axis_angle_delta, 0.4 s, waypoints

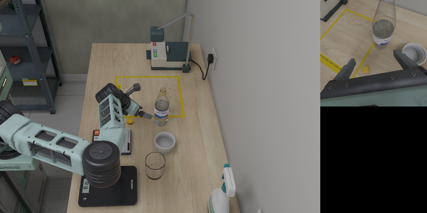R 674 116 113, 54 36 -76, 64 -76 9, 110. Camera 660 -760 1107, 7 67 -74, 100 -6 5

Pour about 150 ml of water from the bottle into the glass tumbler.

position: 2.3 -0.7 0.2; rotation: 0.61 -0.53 -0.59 19.6
